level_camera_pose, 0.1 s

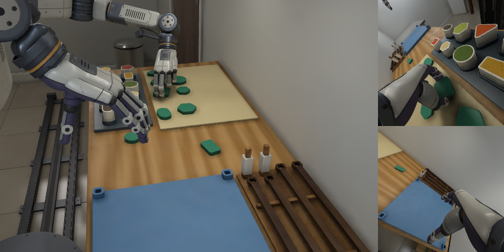R -136 309 500, 0 100 0, 98 0 21, 96, tips 15 -12 123, 21 106 124, 4 106 125, -13 107 122, -28 104 102. L -97 557 1183, -1 100 0, 10 0 100, 49, tips 15 -16 124, 24 -80 125, 7 -80 125, -10 -40 62, -21 -39 55. Base. Camera 582, 0 51 86, 100 1 0
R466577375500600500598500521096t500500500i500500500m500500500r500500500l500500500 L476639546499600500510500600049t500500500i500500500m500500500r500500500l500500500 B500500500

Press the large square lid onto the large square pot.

L474633546499600500510500599034t504458486i498524495m499523493r500500498l500500499
